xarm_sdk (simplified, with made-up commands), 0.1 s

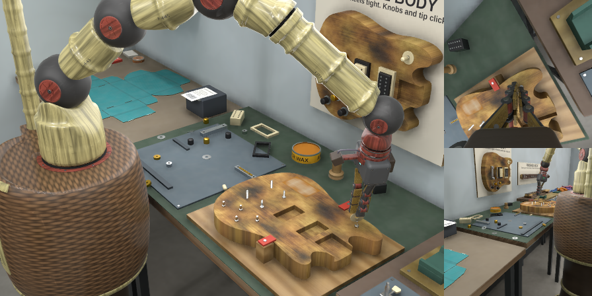R 599 -421 933, 7 21 -97, -34 -91 -22, 1. Base. Camera -166 -1270 1695, 38 79 -47, 90 -44 -2
arm.set_servo_cartesian([598.7, -421.2, 933.0, -167.1, 0.2, -20.2])
arm.set_gripper_position(4)
base.move(0.0, 0.0, 0.0)

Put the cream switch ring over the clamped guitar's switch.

arm.set_servo_cartesian([596.8, -425.7, 931.7, -159.5, -0.1, -23.9])
arm.set_gripper_position(0)
base.move(-0.1, -0.2, 0.0)
